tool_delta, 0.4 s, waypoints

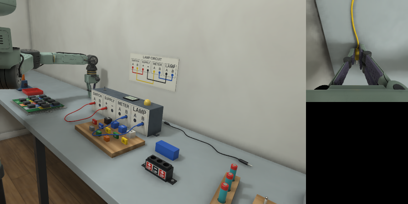R -408 369 1343, 1 100 0, -66 0 -75, 10. Base. Camera 392, 2 27 96, 100 -9 0

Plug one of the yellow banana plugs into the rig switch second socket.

R499503436514492507490 B500500500
